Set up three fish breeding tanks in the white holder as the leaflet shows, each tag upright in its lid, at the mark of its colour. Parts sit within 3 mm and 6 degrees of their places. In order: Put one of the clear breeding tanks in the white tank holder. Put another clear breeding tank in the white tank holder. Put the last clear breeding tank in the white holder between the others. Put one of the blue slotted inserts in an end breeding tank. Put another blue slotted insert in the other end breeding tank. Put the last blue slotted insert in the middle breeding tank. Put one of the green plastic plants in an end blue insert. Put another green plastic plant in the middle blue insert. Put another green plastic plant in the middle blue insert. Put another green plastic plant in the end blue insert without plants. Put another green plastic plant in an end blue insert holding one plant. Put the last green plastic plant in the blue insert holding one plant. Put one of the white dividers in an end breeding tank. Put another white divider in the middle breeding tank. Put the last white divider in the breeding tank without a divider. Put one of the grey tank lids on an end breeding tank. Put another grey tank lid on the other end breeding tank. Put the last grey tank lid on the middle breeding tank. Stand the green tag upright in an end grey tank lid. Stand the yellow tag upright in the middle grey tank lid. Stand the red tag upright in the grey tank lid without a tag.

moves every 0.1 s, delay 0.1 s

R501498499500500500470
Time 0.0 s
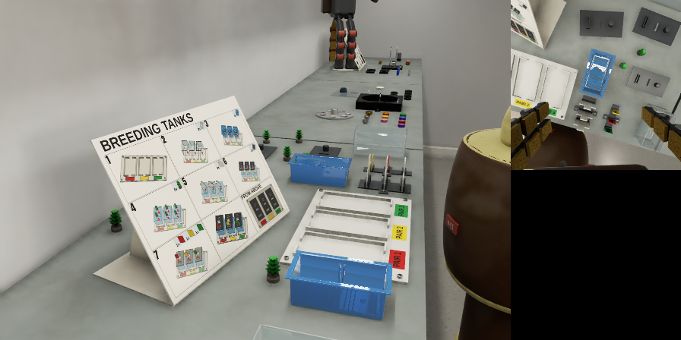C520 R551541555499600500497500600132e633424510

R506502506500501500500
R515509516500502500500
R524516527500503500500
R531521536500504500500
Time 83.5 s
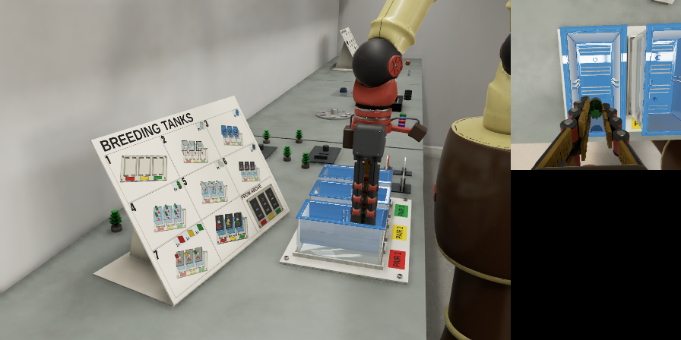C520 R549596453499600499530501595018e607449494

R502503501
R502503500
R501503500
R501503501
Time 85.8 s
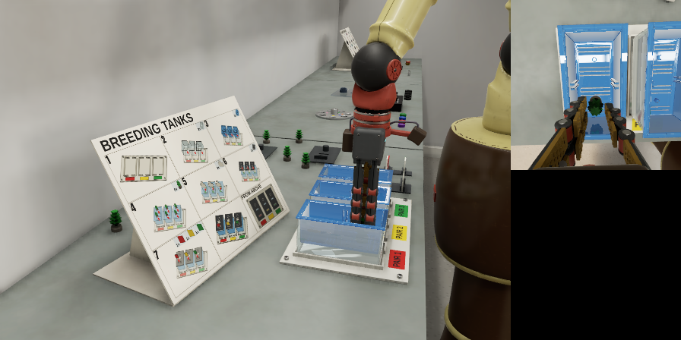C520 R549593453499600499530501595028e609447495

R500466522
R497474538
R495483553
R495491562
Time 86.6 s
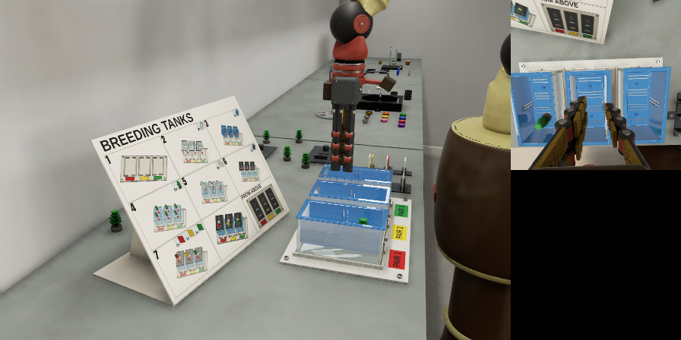C520 R544582496499600498530502595028e615438518

R495502565
R495501565
R496502565
R496502565
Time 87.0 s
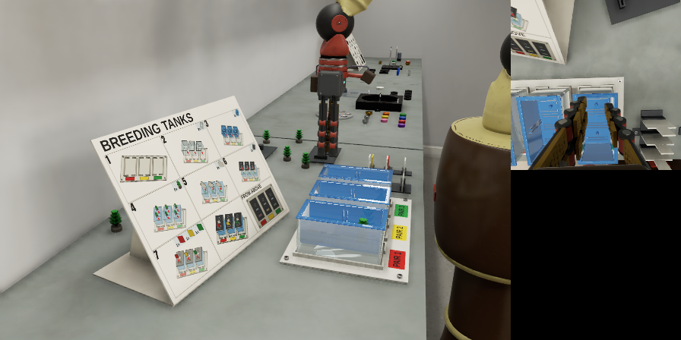C520 R541583521499600498530502595028e614438526

R495502565
R494502566
R495503566
R495506565
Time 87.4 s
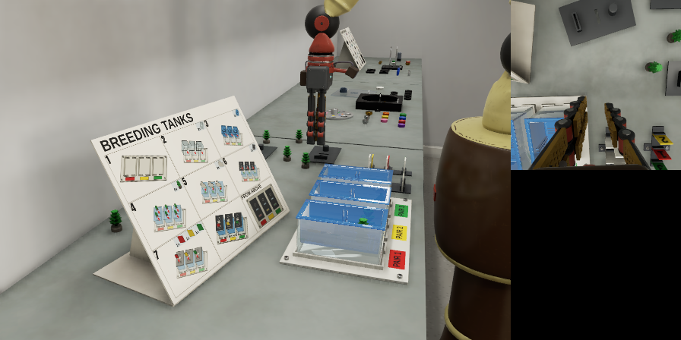C520 R537584552499600498530502595028e610440540

R495509563
R496514559
R497519551502500500500
R498523535
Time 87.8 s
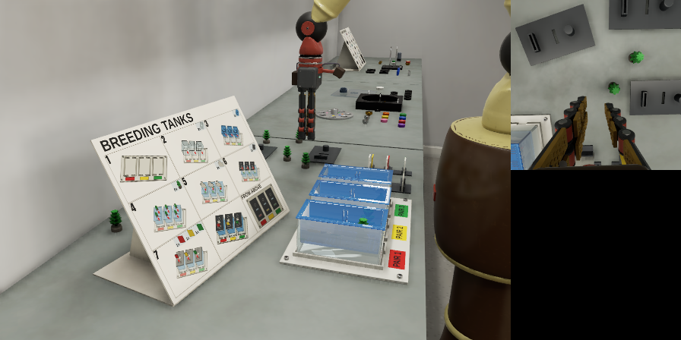C520 R534591577499600499530502595028e603446552

R499522519
R500513507
R501504501
hold
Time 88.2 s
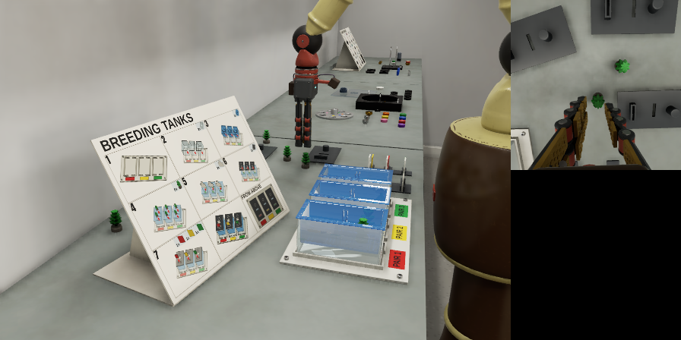C520 R534597582499600500530501595028e600450556

hold
R502506501500500500508
R503513502
R504518502
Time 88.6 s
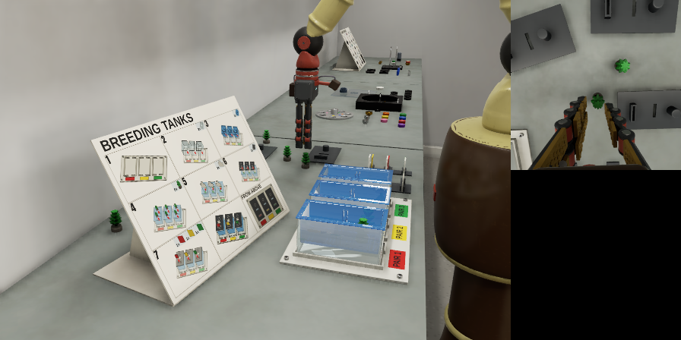C520 R534599582500600500530500595028e599451556

R502519502
R502517500
R501512500
R502506500
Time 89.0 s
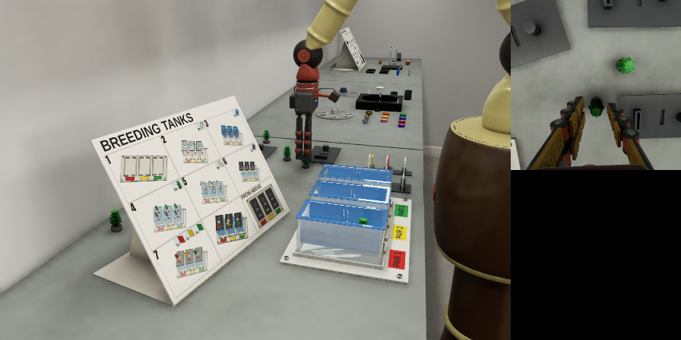C520 R534608583500600500530500595036e595456558

hold
hold
hold
R501498500500500500474
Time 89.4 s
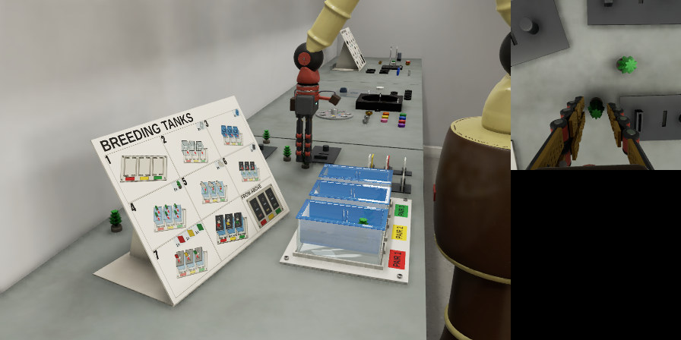C520 R535608583500600500530500595036e595456558

hold
hold
R501499500
hold
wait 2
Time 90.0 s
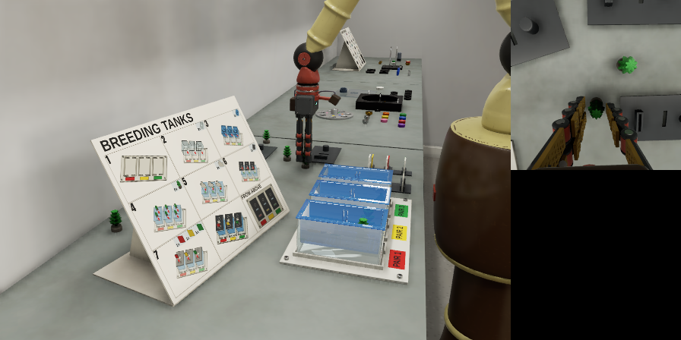C520 R535609583500600500530500595025e594456558

hold
hold
hold
hold
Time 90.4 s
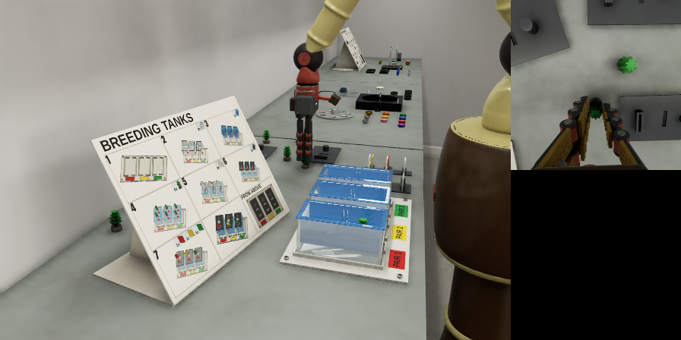C520 R535609583500600500530500595018e594456558

hold
hold
hold
R502485494
R504472485
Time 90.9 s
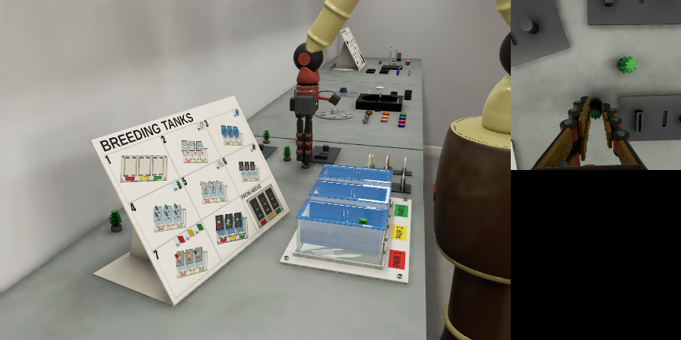C520 R535607582500600500530500595018e596455557

R507465471
R510466457
R511470448
R512475443
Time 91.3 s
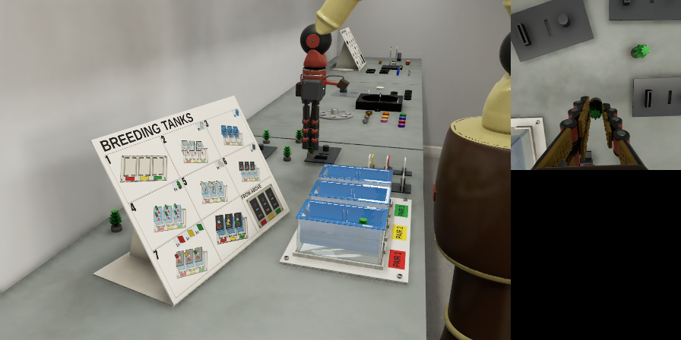C520 R539593565499600501530500595018e606444546

R512479441
R513480441
R513481441
R513481441
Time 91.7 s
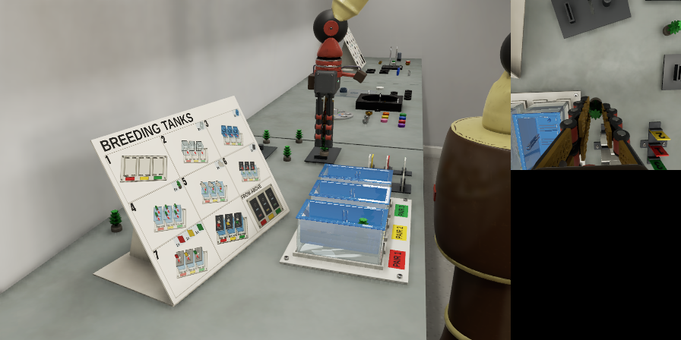C520 R544585540499600501530499595018e615438534

R513481441
R513481441
R513482441
R513484440
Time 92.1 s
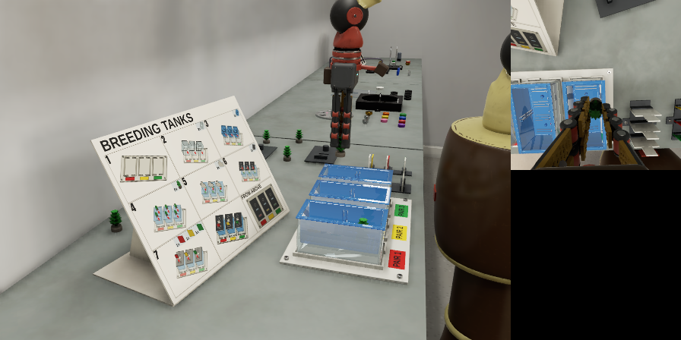C520 R550577514499600501530499595018e624434525

R513490440
R512498441
R511511447498501500500
R509523457
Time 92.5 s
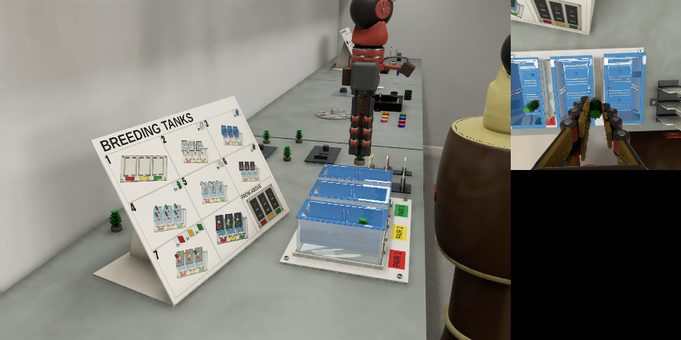C520 R556577489499600501531500595018e625434517

R507535472
R505540484
R503535493
R502525499
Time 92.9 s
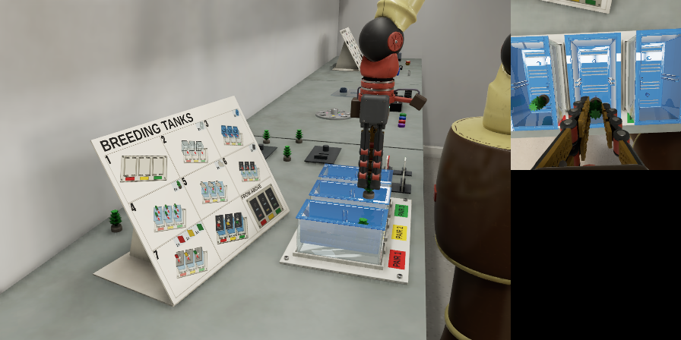C520 R558592480500600500531500595018e616441509

R502512501
hold
hold
hold
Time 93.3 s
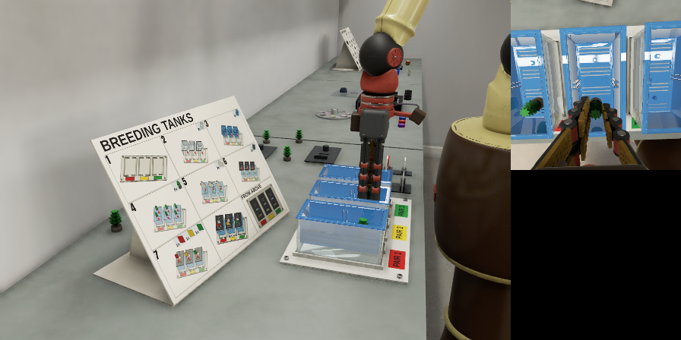C520 R558596480499600499531501595018e614442509

hold
R501500501
R502500501500499500500
R502501501
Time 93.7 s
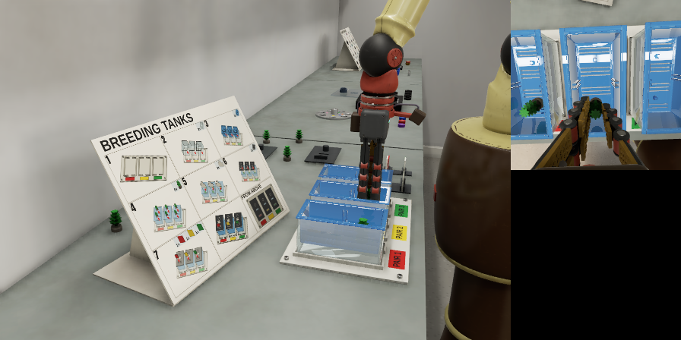C520 R558596480499600499531501595018e614443508

R502502501
R502502501
R501502500
R501503500
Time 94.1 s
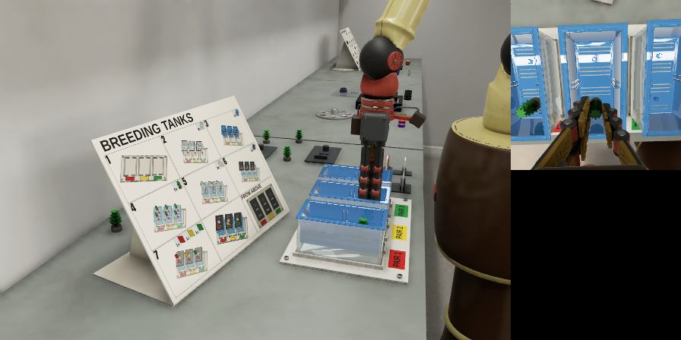C520 R558598480499600499530501595018e613443508

R501503501
R501502501
R501502500
R501501500
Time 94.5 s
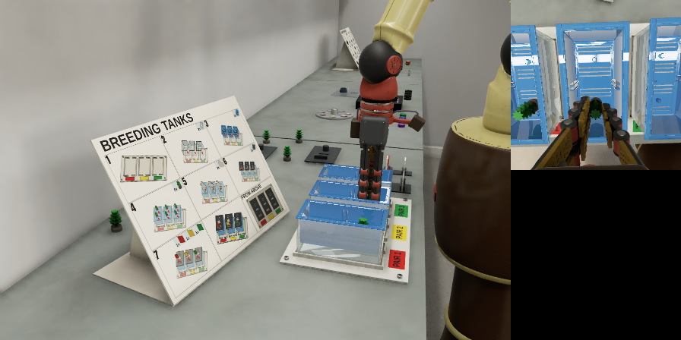C520 R558600480499600499530501595018e612444507

hold
hold
R501499501500500501510
R501499501500500501509
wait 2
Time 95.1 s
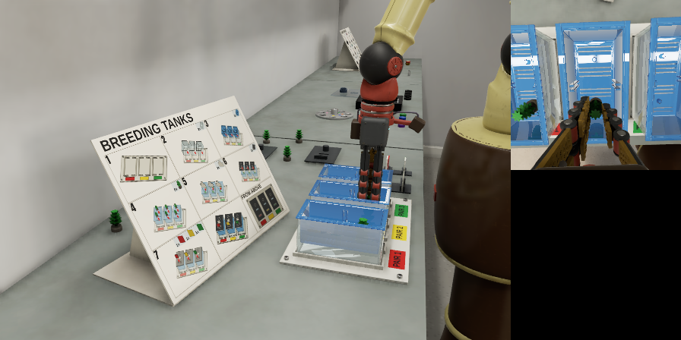C520 R558600480499600499530501595019e612444507

hold
hold
hold
hold
R501483501
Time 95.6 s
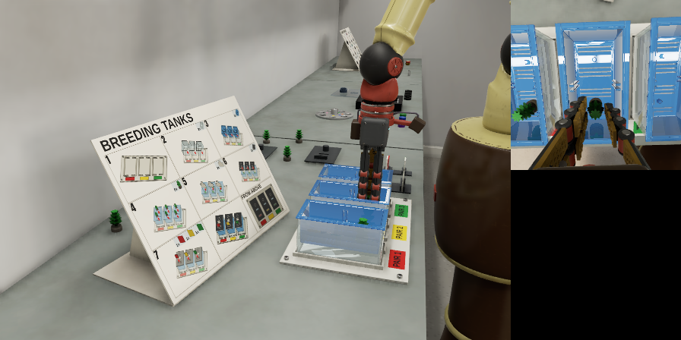C520 R558600480499600499530501595027e612444507

R500468503
R498460511500500500500
R496462522
R490468536
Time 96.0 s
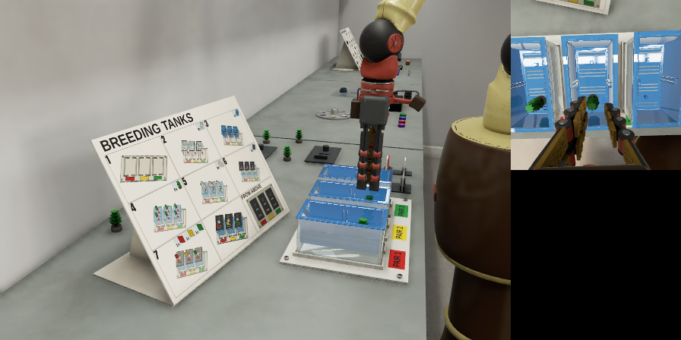C520 R557586485498600499530501595027e620437514

R486477549
R484487557
R484494560
R485499561
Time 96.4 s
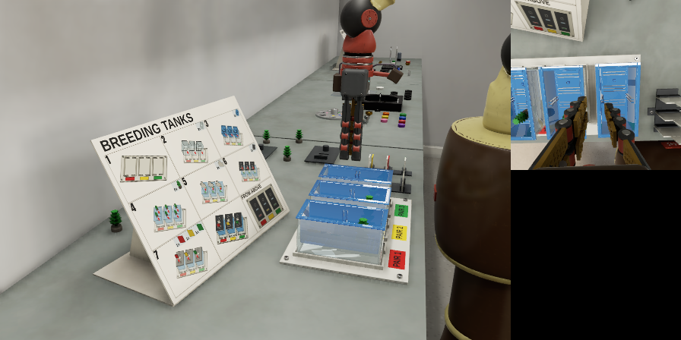C520 R549579508499600498530502595027e621435523

R485502561
R485503562
R484503562
R485504561
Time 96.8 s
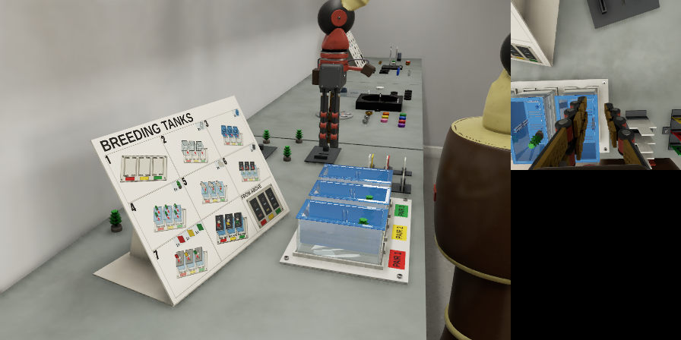C520 R542581530499600498530502595027e617436530

R484504561502500500500
R484503561
R484503562
R484504562501500500500
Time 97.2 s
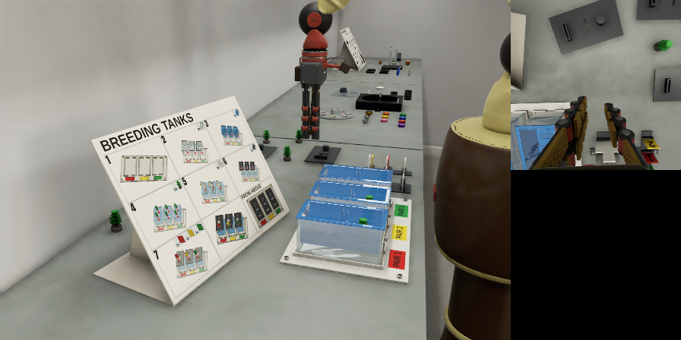C520 R533583559500600499530501595027e608441543

R484505562
R484507561
R485510559
R487516554
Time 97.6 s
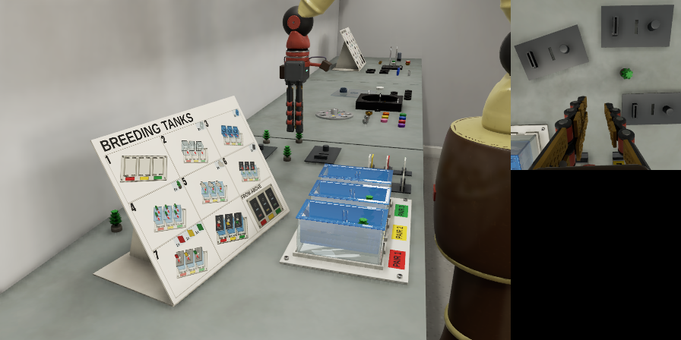C520 R526585582500600499530501595027e601446553

R489521547
R492523531
R496521517
R500513506
